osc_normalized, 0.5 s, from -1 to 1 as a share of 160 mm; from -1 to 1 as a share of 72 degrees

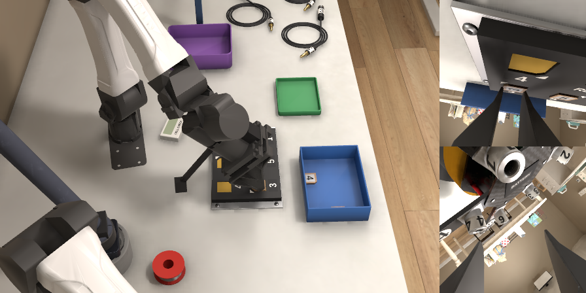R 275 -350 123, 84 34 -42, -8 85 53, 75. L 293 90 27, 71 -13 -69, 18 98 0, 24. Camera 131 -604 877, 9 68 -73, 98 -18 -4

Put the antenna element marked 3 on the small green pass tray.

[0.000, 0.000, 0.000, 0.000, 0.000, 0.000, -1.00, 0.063, 0.103, 0.259, -0.001, 0.001, 0.015, 0.50]
